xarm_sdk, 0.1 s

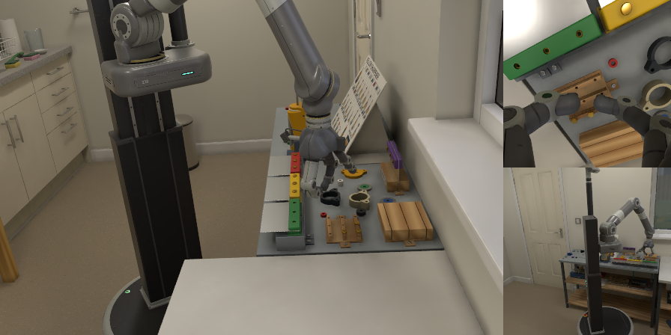R 577 264 872, -1 0 -100, -51 86 1, 15, tips 0 -20 158, 30 124 157, 0 18 160, -30 125 157. Base. Camera 1583 -362 1457, -84 37 -39, 44 89 -10
arm.set_servo_cartesian([576.5, 263.5, 872.0, 179.6, -0.5, -149.3])
arm.set_gripper_position(82)
arm.move_thumb(0.0, -20.2, 157.6)
arm.move_index(30.3, 124.4, 157.0)
arm.move_middle(0.0, 17.8, 160.3)
arm.move_ring(-30.3, 124.9, 156.9)
base.move(0.0, 0.0, 0.0)

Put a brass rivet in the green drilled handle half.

arm.set_servo_cartesian([620.6, 266.8, 850.8, 179.4, 0.0, -142.8])
arm.set_gripper_position(80)
arm.move_thumb(0.0, -19.8, 157.7)
arm.move_index(30.3, 124.2, 157.3)
arm.move_middle(0.0, 17.1, 160.3)
arm.move_ring(-30.3, 124.8, 157.1)
